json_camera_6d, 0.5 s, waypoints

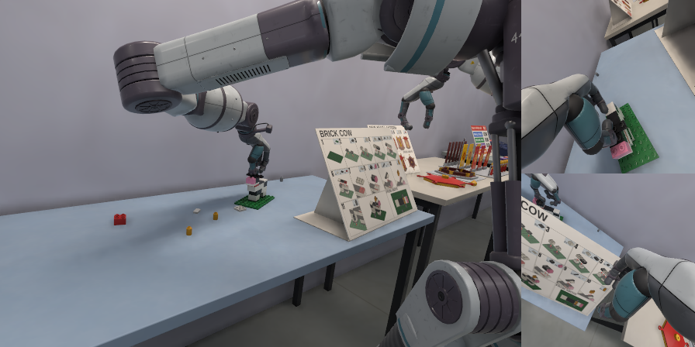R 576 -182 1176, 6 99 8, -65 -2 76, 45, tips 21 26 153, 30 90 155, 5 91 154. L -12 1 1191, -9 97 24, -42 18 -89, 6, tips 25 -39 132, 26 -78 136, 9 -54 93. Base. Camera 394, 9 -97 -24
{"right": {"position": [0.576, -0.182, 1.176], "rotation": [-0.755, 0.100, -0.648, -0.653, -0.023, 0.757], "gripper": 0.045, "thumb": [0.021, 0.026, 0.153], "index": [0.030, 0.090, 0.155], "middle": [0.005, 0.091, 0.154]}, "left": {"position": [-0.012, 0.001, 1.191], "rotation": [0.905, 0.183, -0.384, -0.415, 0.179, -0.892], "gripper": 0.006, "thumb": [0.025, -0.039, 0.132], "index": [0.026, -0.078, 0.136], "middle": [0.009, -0.054, 0.093]}, "base": [0.000, 0.000, 0.000]}

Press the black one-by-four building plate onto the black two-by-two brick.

{"right": {"position": [0.575, -0.182, 1.177], "rotation": [-0.755, 0.100, -0.648, -0.653, -0.022, 0.757], "gripper": 0.045, "thumb": [0.021, 0.026, 0.153], "index": [0.030, 0.090, 0.155], "middle": [0.006, 0.091, 0.154]}, "left": {"position": [-0.015, 0.012, 1.194], "rotation": [0.905, 0.182, -0.385, -0.416, 0.180, -0.891], "gripper": 0.010, "thumb": [0.023, -0.035, 0.136], "index": [0.026, -0.079, 0.135], "middle": [0.009, -0.054, 0.093]}, "base": [0.000, 0.000, 0.000]}
